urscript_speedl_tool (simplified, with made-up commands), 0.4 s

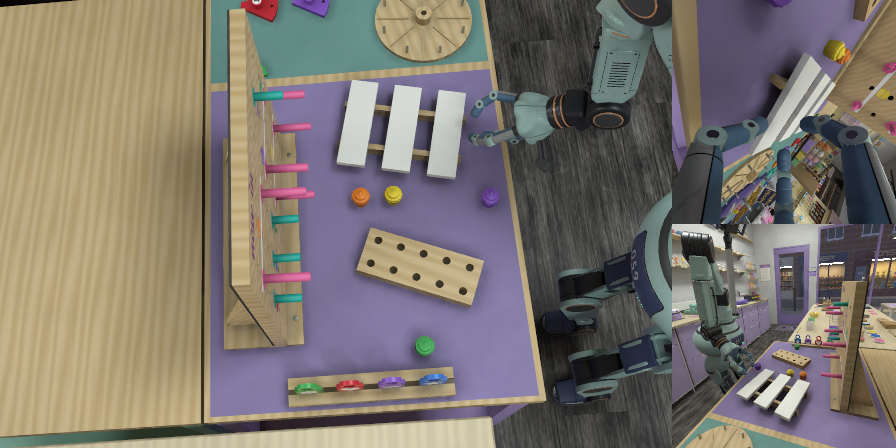R 203 1288 669, -79 60 14, -59 -80 11, 43, tips 0 -29 146, 25 15 146, -25 15 146. Base. Camera 1368, -6 94 35, 100 6 0

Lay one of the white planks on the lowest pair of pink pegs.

speedl(in_tool([-0.015, -0.017, 0.022, 0.00, 0.00, 0.00]), a=5)
rq_move(178)
set_thumb([0.000, 0.000, 0.000])
set_index([0.000, 0.000, 0.000])
set_middle([0.000, 0.000, 0.000])
set_base([0.000, 0.000, 0.000])
